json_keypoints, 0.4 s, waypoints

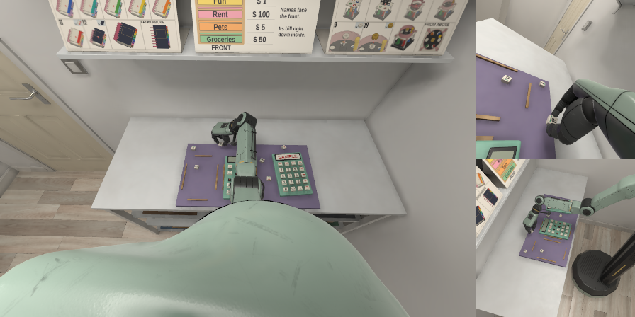R 652 305 926, 3 8 -100, 15 98 8, 6, tips 19 38 148, 21 73 149, 9 52 81, -13 49 72. Base. Camera 95 22 1754, 50 16 -85, 31 -95 0
{"arm": {"points": [649.4, 295.4, 1045.6, 650.5, 292.3, 924.9, 654.5, 317.9, 927.1], "thumb": [19.1, 37.9, 148.4], "index": [21.1, 73.4, 149.2], "middle": [8.5, 52.5, 80.9], "ring": [-13.3, 49.0, 72.0]}, "base": [0.0, 0.0, 0.000]}

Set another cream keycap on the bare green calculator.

{"arm": {"points": [597.0, 238.3, 1054.9, 598.1, 238.9, 934.5, 597.9, 258.8, 936.2], "thumb": [20.5, 51.4, 144.2], "index": [23.1, 60.7, 145.2], "middle": [8.6, 53.0, 76.5], "ring": [-13.3, 50.1, 68.9]}, "base": [-0.1, 0.0, 0.000]}
